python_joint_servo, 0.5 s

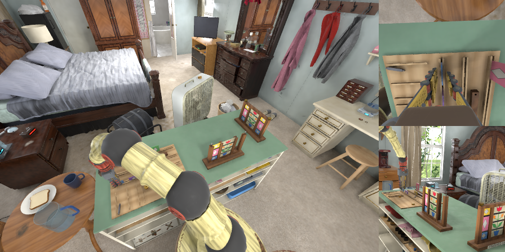R joints -21 36 30 71 -1 42 -54, 657 236 60, 0 -1 -100, 97 -26 0, 24. Torso joints 297. Base. Camera 45 144 953, 56 -46 -69, -63 -78 1
arm.servo_j([-0.362, 0.635, 0.522, 1.245, -0.013, 0.733, -0.939])
arm.gripper.move(0.024)
torso.move(0.297)
base.move(0.000, 0.000, 0.000)

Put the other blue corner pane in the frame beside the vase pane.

arm.servo_j([-0.361, 0.634, 0.523, 1.246, -0.013, 0.733, -0.940])
arm.gripper.move(0.000)
